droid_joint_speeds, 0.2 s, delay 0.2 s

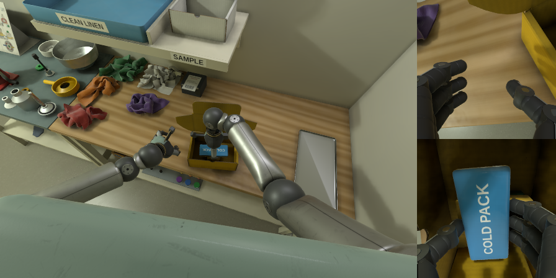R joints 29 -11 -28 55 -42 -85 65, 529 45 63, 0 -3 -100, 99 11 0, 54, tips 0 -37 145, 23 35 146, 0 35 146, -23 35 146. L joints 3 46 -46 110 6 -55 116, 510 244 106, 64 4 -76, -36 -87 -34, 50, tips 0 35 145, 23 -33 147, 0 -33 146, -23 -32 146. Torso joints 927. Base. Head 8 59. Camera 121 12 838, 51 7 -86, 15 -99 0

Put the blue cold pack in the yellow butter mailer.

[0.00, 0.00, 0.00, 0.00, 0.00, 0.00, 0.00, 0.56, 0.000, -0.023, 0.000, 0.000, 0.015, 0.000, 0.000, 0.018, 0.000, 0.000, 0.015, 0.000, 0.00, 0.00, 0.00, 0.00, 0.00, 0.00, 0.00, 0.60, 0.000, 0.000, 0.000, 0.000, 0.000, 0.000, 0.000, 0.000, 0.000, 0.000, 0.000, 0.000, 0.000, 0.000, 0.000, 0.00, 0.00, 0.00]
